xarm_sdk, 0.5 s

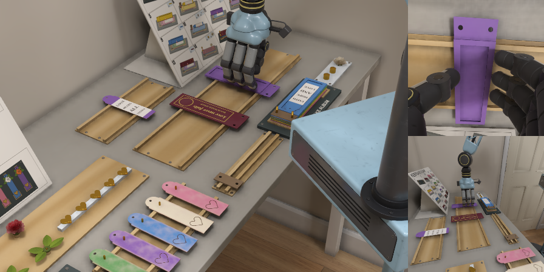R 638 61 44, 0 0 -100, -55 84 0, 42, tips 0 -34 176, 30 32 178, 0 32 178, -30 32 178. Camera -551 719 853, 73 -33 -60, -41 -91 -1
arm.set_servo_cartesian([638.4, 60.7, 44.3, 179.8, -0.2, -146.8])
arm.set_gripper_position(236)
arm.move_thumb(0.0, -33.9, 175.9)
arm.move_index(30.3, 31.7, 178.0)
arm.move_middle(0.0, 31.7, 178.0)
arm.move_ring(-30.3, 31.9, 177.9)

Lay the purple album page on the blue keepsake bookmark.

arm.set_servo_cartesian([638.6, 60.6, 33.6, 179.9, -0.2, -146.8])
arm.set_gripper_position(102)
arm.move_thumb(0.0, -23.9, 174.4)
arm.move_index(30.3, 23.9, 178.0)
arm.move_middle(0.0, 23.9, 178.0)
arm.move_ring(-30.3, 23.9, 177.5)
